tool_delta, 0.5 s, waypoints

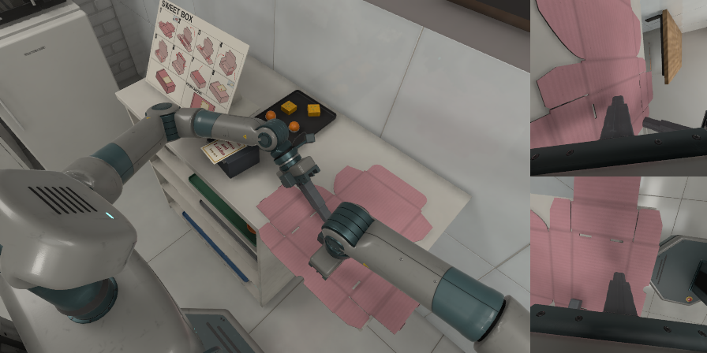R 155 770 311, 6 99 15, -72 15 -68, 0. L 160 786 450, 56 58 -59, 40 -82 -42, 0. Camera 819, 0 80 59, 100 0 0

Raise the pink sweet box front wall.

R422526504506508499500 L500499498500500500500
